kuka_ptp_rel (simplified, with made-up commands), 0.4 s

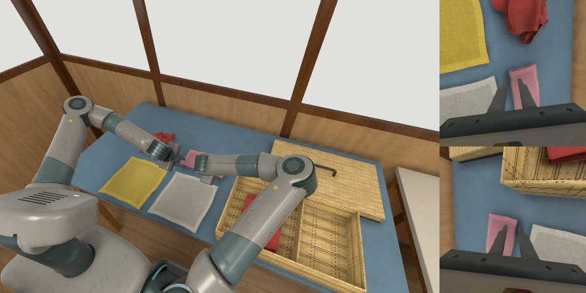R joints 111 28 -117 124 -115 70 12, 604 -102 839, 50 0 -87, -87 -2 -50, 30. L joints 108 29 -113 125 65 -74 12, 599 100 840, 50 0 -87, 87 0 50, 29. Torso joints 552. Base. Camera 59 -334 1658, 64 26 -72, 38 -92 1

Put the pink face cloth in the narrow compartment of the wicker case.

R: PTP_REL {A1 1.55, A2 -1.96, A3 0.40, A4 -5.37, A5 8.38, A6 -2.05, A7 -15.38}
R: GRIP(33.0)
L: PTP_REL {A1 1.63, A2 1.37, A3 1.31, A4 2.13, A5 5.31, A6 -0.68, A7 -1.12}
